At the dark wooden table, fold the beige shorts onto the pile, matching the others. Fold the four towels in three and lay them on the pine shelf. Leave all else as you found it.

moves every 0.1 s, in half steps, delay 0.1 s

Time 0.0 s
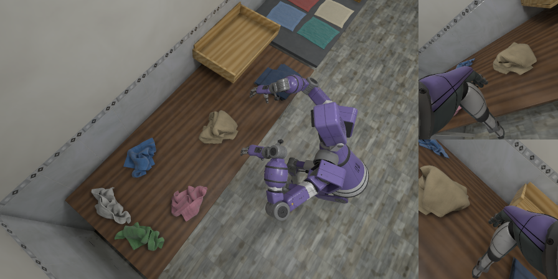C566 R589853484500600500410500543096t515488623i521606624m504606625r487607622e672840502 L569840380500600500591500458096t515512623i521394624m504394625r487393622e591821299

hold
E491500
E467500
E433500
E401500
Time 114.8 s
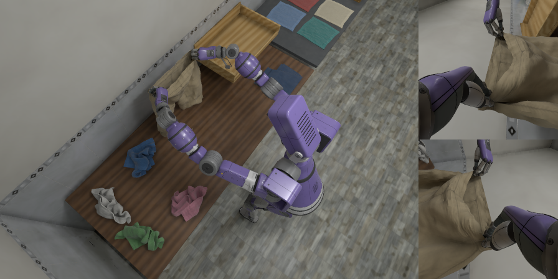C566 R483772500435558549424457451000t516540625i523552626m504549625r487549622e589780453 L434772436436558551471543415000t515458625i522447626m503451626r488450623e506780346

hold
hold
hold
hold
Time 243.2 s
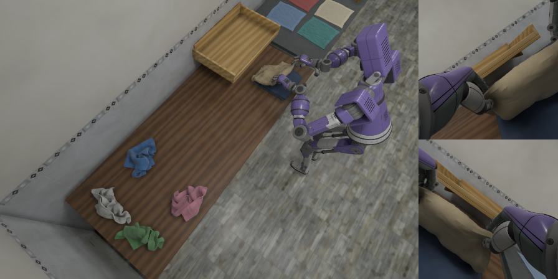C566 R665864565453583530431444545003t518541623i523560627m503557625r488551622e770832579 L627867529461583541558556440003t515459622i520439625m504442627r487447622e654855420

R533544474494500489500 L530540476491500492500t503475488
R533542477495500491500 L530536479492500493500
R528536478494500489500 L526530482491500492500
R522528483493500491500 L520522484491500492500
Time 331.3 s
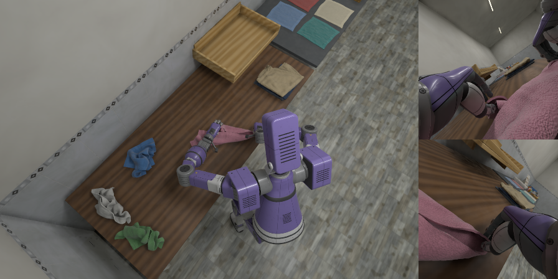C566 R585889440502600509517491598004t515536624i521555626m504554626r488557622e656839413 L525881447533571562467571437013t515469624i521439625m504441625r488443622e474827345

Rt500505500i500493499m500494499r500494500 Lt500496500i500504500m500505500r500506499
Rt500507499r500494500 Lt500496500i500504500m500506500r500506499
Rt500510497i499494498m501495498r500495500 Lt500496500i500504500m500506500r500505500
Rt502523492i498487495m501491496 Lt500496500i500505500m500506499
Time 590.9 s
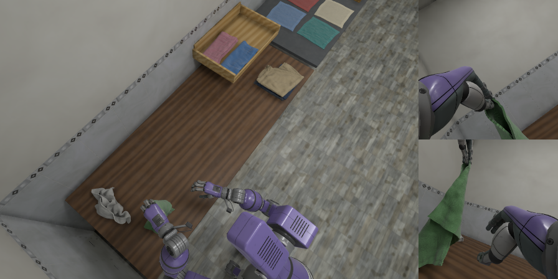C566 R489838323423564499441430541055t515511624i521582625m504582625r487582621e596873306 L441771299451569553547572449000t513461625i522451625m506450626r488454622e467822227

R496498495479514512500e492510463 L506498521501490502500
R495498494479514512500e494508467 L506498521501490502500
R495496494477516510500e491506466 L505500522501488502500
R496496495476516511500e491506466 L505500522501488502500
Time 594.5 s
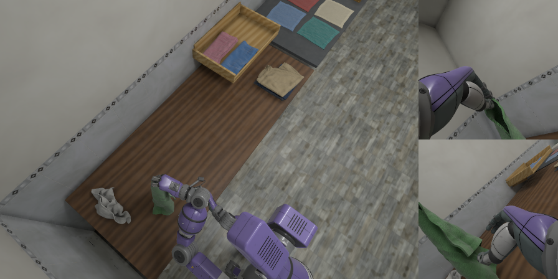C566 R482833317403523511509493599055t515511624i521582625m504582625r487582621e579875269 L445770323428564527560577478000t514461625i522451625m506451625r488454622e477809251

hold
hold
hold
hold
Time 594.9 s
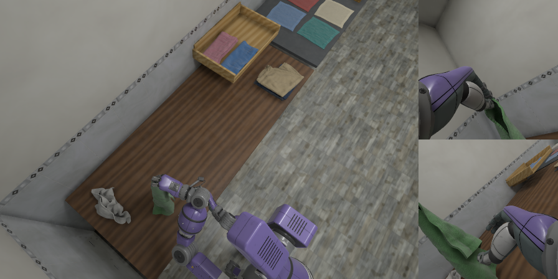C566 R482833317403523511509493599055t515511624i521582625m504582625r487582621e579875269 L445770323428564527560577478000t514461625i522451625m506451625r488454622e477809251

hold
hold
hold
hold
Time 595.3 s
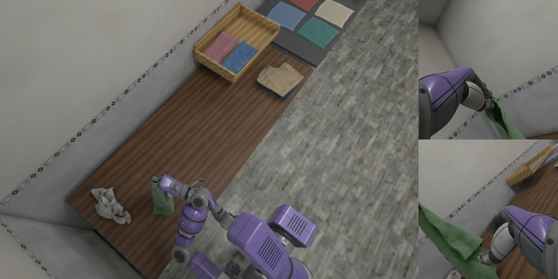C566 R482833317403523511509493599055t515511624i521582625m504582625r487582621e579875269 L445770323428564527560577478000t514461625i522451625m506451625r488454622e477809251

hold
hold
hold
hold
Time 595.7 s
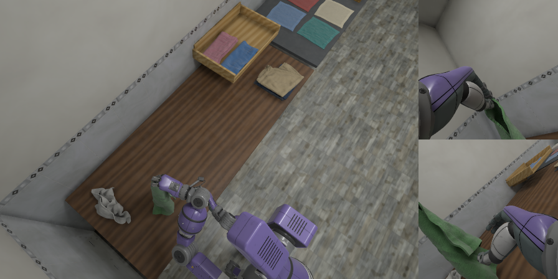C566 R482833317403523511509493599055t515511624i521582625m504582625r487582621e579875269 L445770323428564527560577478000t514461625i522451625m506451625r488454622e477809251

hold
hold
hold
hold
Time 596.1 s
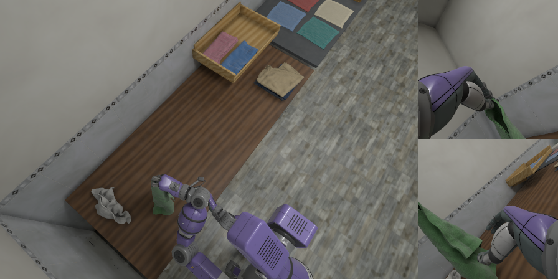C566 R482833317403523511509493599055t515511624i521582625m504582625r487582621e579875269 L445770323428564527560577478000t514461625i522451625m506451625r488454622e477809251

hold
hold
hold
hold
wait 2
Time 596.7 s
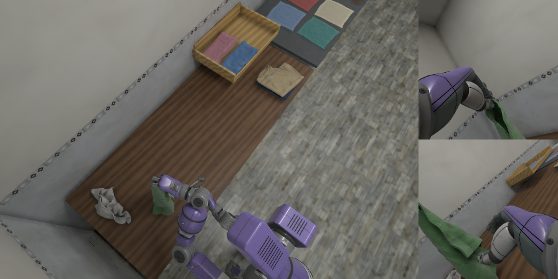C566 R482833317403523511509493599055t515511624i521582625m504582625r487582621e579875269 L445770323428564527560577478000t514461625i522451625m506451625r488454622e477809251

hold
hold
hold
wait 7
Re505504526
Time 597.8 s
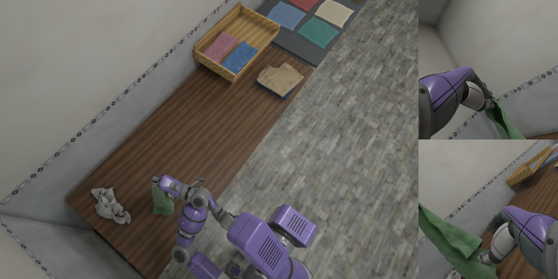C566 R482833317403523511509493599055t515511624i521582625m504582625r487582621e579875269 L445770323428564527560577478000t514461625i522451625m506451625r488454622e477809251

Re511508565
R500500500e512504590
Re511498601
Re508490601
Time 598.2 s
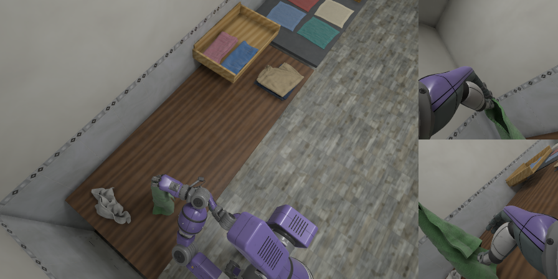C566 R482833317403523511509493599055t515511624i521582625m504582625r487582621e581876281 L445770323428564527560577478000t514461625i522451625m506451625r488454622e477809251

Re504484602
Re500476597
Re498470591
Re494462586
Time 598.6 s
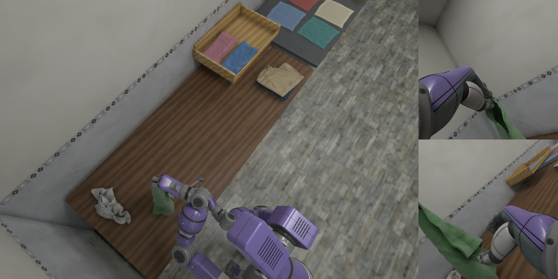C566 R483833317403522511510493599055t515511624i521582625m504582625r487582621e582873302 L445770323428564527560577478000t514461625i522451625m506451625r488454622e477809251

R488502497501506502500t500502500r500497500e478470553
R466506489501518504500t500508500i500496500m500498500e448486498
R451506480501526507500t500503500i500498500r500498500e426494464
R446506477502530509500t500504500i500498500r500499500e424494448
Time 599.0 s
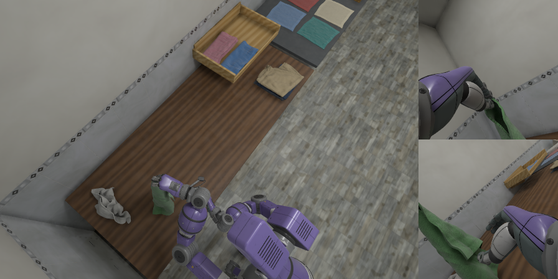C566 R478834316404520520519493598050t515515624i521580625m504581625r487580621e572866310 L445770324428564527560577478000t514461625i522451625m506451625r488454622e477809251

R447508478502530509500t501510499i500494500m500496500e429490442
R448508480502528509500t500499500i500499500m500498500e429482449
R454506487502522506500e440474476
R462504504e457472506
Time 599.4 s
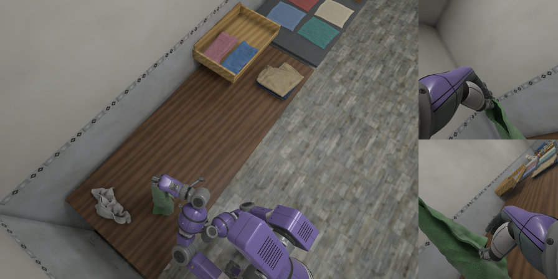C566 R468835312409514539538493592041t516521624i521576626m504578625r487580621e560864301 L445770323428564527560577478000t514461625i522451625m506451625r488454622e477809251

R469504519e478476520
R470504524e484482515
R470504524e484482512
R469506522e484482512
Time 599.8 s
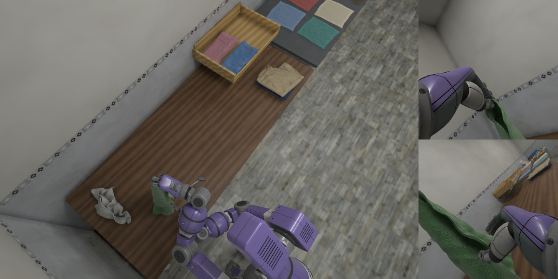C566 R459836316411512543543493590048t515515624i521578625m504578625r487580621e552858304 L445770324428564527560577478000t514461625i522451625m506451625r488454622e477809251

R477504516500500500500e486486508
R491502507
hold
hold
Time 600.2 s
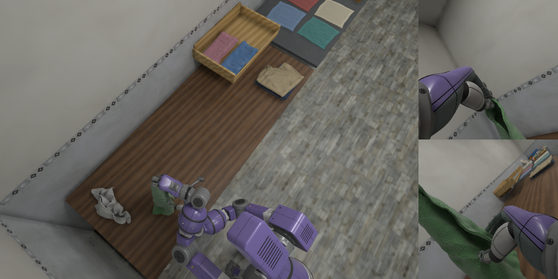C566 R455836319411512543543493590048t515515624i521578625m504578625r487580621e550856305 L445770323428564527560577478000t514461625i522451625m506451625r488454622e477809251

R500500500
hold
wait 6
Rt500504500i500495500m500496500r500496500
Rt500505500m500495500r500495500
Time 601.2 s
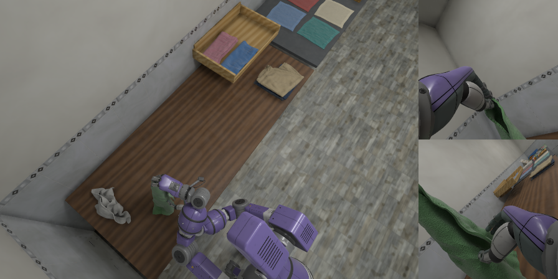C566 R455836319411513543543493590047t515516624i521578626m504578625r487579621e550856305 L445770323428564527560577478000t514461625i522451625m506451625r488454622e477809251

Ri500495500m500495500r500495500
Rt500504500i500495500m500495500r500495500
Rt500503500i500495500m500495500r500495500
Rt500503500i500494500m500495500r500495500
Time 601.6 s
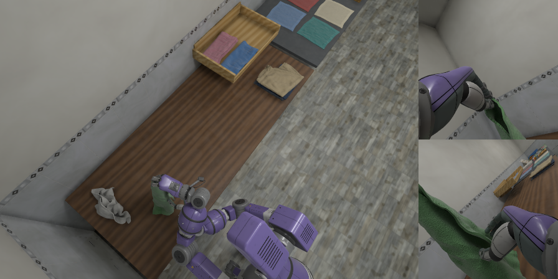C566 R455836319411513543543493590034t515521624i521571626m504571625r487572621e550856305 L445770323428564527560577478000t514461625i522451625m506451625r488454622e477809251

Rt500503500i500494500m500495500r500495500
Rt500504500i500494500m500495500r500495500
Rt500504500i500494500m500495500r500495500
Rt500504500i500494500m500495500r500495500
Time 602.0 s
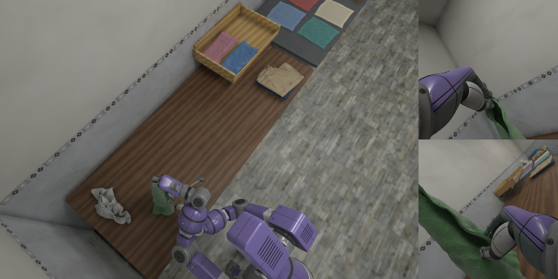C566 R455836319411513543543493590025t515525624i521564626m504565625r487566622e550856305 L445770323428564527560577478000t514461625i522451625m506451625r488454622e477809251

Rt500504500i500494500m500495500r500495500
Rt500504500i500494500m500495500r500495500
Rt500504500i500494500m500495500r500495500
Rt500504500i500494500m500495500r500495500
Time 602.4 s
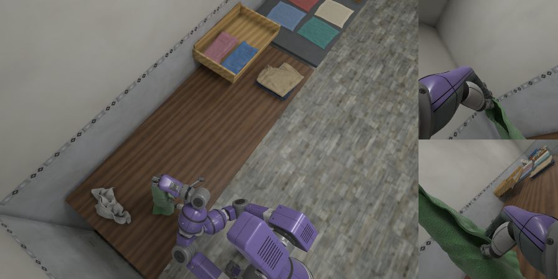C566 R455836319411512543543493590012t515530624i521556626m504558625r487560622e550856305 L445770323428564527560577478000t514461625i522451625m506451625r488454622e477809251

Rt500505500i500494500m500495500r500495500
Rt500505500i500493499m500495500r500495500
Rt500505500i500494498m500495500r500495500
Rt500505500m500495500r500495500
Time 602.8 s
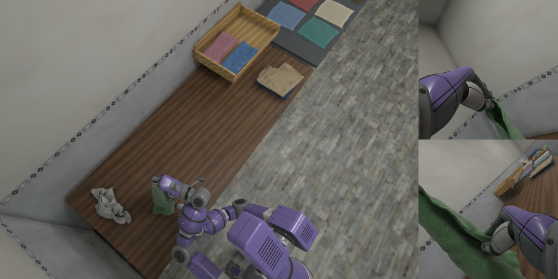C566 R455836319411512543543493590003t515534625i521551626m504553626r487554622e550856305 L445770323428564527560577478000t514461625i522451625m506451625r488454622e477809251

Rt500505500i500498500m500495500r500495500
Rt500508498i500496499m500498499r500495500
Rt502520493i499489495m500495497
Rt503530487i497482492m500492495
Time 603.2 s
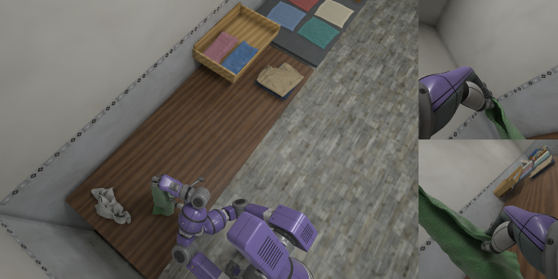C566 R455836319411513543543493590000t515535625i522550625m504550626r487548622e550856305 L445770323428564527560577478000t514461625i522451625m506451625r488454622e477809251

Rt504534484i496480490m501490494
hold
Rm501490495
hold
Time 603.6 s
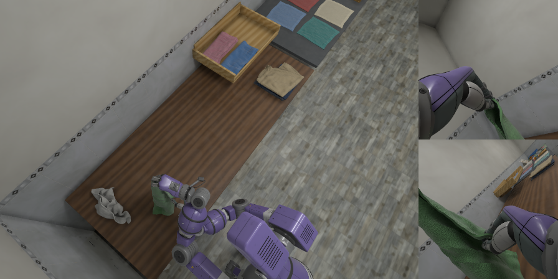C566 R455836319411512543543493590000t514537624i522549625m506550626r487547622e550856305 L445770323428564527560577478000t514461625i522451625m506451625r488454622e477809251

hold
hold
hold
hold
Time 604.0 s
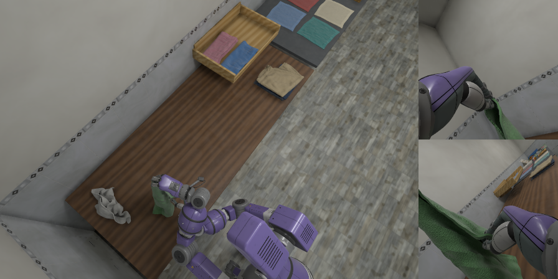C566 R455836319411512543543493590000t514537624i522549625m503550626r487547622e550856305 L445770323428564527560577478000t514461625i522451625m506451625r488454622e477809251

hold
hold
hold
hold
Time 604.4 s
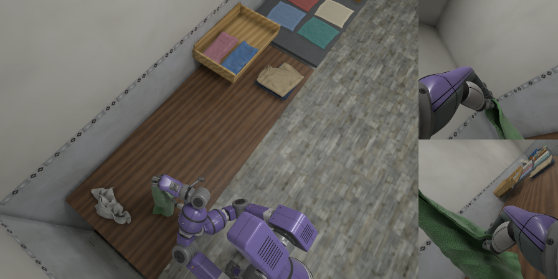C566 R455836319411512543543493590000t514537624i522549625m503550626r487547622e550856305 L445770323428564527560577478000t514461625i522451625m506451625r488454622e477809251

R498500501
hold
hold
hold
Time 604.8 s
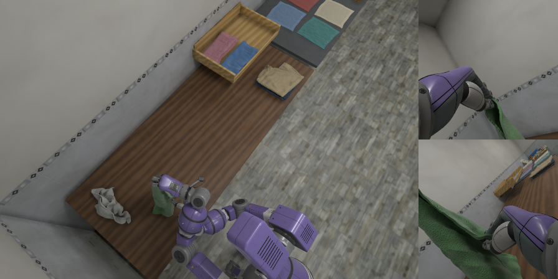C566 R455836319411513543543493590000t514537624i522549625m503550626r487547622e550856305 L445770323428564527560577478000t514461625i522451625m506451625r488454622e477809251

hold
hold
hold
hold
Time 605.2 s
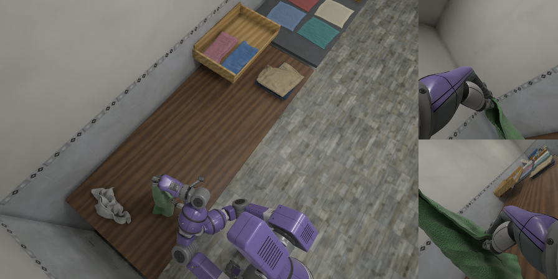C566 R455836319411512543543493590000t514537624i522549625m503550626r487547622e550856305 L445770323428564527560577478000t514461625i522451625m506451625r488454622e477809251

hold
hold
R510492513509494493500 L496500495499504498500
R519484528518488484500 L491502492499508498500
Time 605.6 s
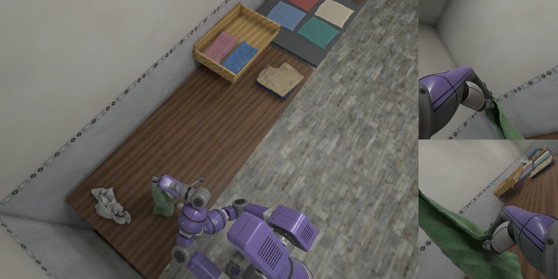C566 R455836319411513543542492590000t513537624i522549625m503550626r487547622e550856305 L445770323428564527560577478000t514461625i522451625m506451625r488454622e477809251

R524480534519484482500 L490502490499510498500
R524478534519484482500 L490502490499510498500
R524480534521486481500 L489502489499512498500
R522480531519486482500e540482560 L489502489499512498500
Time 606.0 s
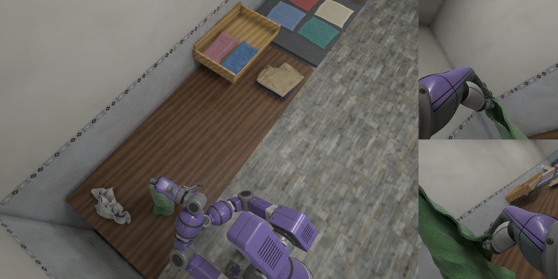C566 R460832326408520535530474592000t513537624i522548625m503550626r487547622e558856316 L443771321431565532559576472000t514461625i522451625m506451625r488454622e475811248

R522480534519484482500e541476562 L487502487499510498500e486504476
R522480534522484483500e545474557 L490502490500510497500e483500472
R523480533522486483500e545474554 L490502490500510497500
R522478531519486482500e542470551 L490502490499512498500
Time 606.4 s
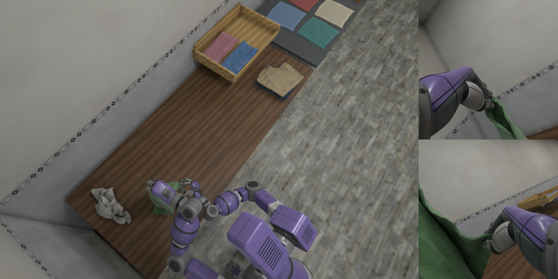C566 R465828333408527528514456589000t513537624i522548625m503550626r487547622e567851329 L441771319435567537558575467000t514461625i522451625m506451625r488454622e472812243

R516470530518486484500e536464546 L487502490500512500500
R508460527516488485500 L486502488500512500500
R505460526516488485500 L485504491499512498500
R507458528518486484500 L484502490499512498500
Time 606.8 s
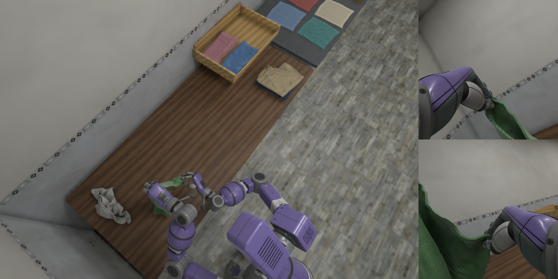C566 R468821339409535523499444583000t513538624i522548625m503550626r487547622e575844339 L438772317439567542555574462000t513461625i522451625m506451626r488454622e470813238

R507458528516486485500 L485500491499512498500
R505460526516488485500e523450533 L485500491499512498500
R505460526517488486500e523448533 L485502491499512498500
R505460526517488486500 L484502490499512498500
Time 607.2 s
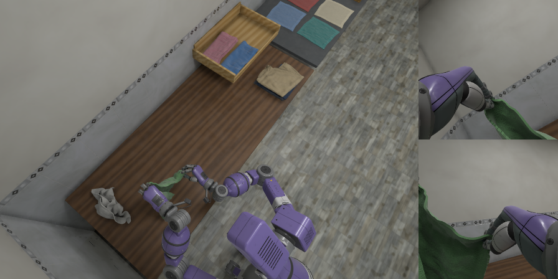C566 R470811346412544519483433573000t513538624i522548625m503550626r487547622e582831348 L434772315445568548552573455000t513461625i522451625m506451626r488454622e467815233

R507460528516488485500 L485502491499512498500
R505456529516488485500 L487500490500512500500
R505460526516488485500 L487502490500512500500
R504460525518488484500 L485502491500512500500
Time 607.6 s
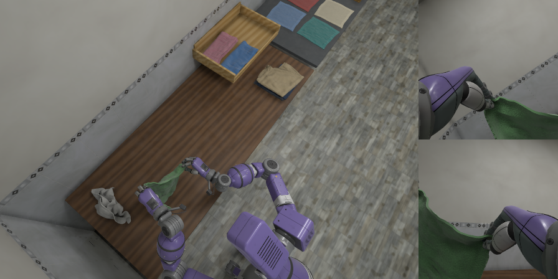C566 R471802352416551517468428561000t513538624i522548625m503550626r487547622e587820353 L432773313450569552548572450000t513461625i522451625m506450626r488454622e466816229

R497456525518488484500 L485502494499512498500
R489454521516486485500e506444511 L485502497499512498500
R488454520516486485500e502442509 L486502498500512500500
R488452520519488485500e497444505 L488504497500510500500
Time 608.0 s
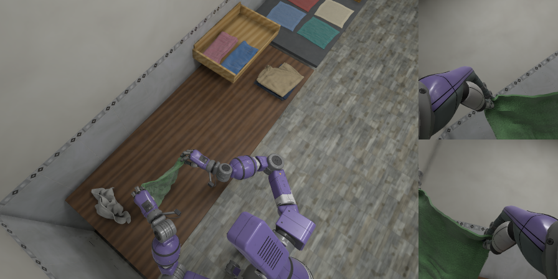C566 R470793357421559516454425548000t513538624i522548625m503550626r487547622e588808356 L429773313455570556543572446000t513461625i522451625m506450626r488454622e465816225

R486452521519488485500 L488504497499510498500
R488452520516486485500 L488500497500512500500
R488456520516488485500 L486502498500512500500
R486454518518488484500 L486502498500510500500
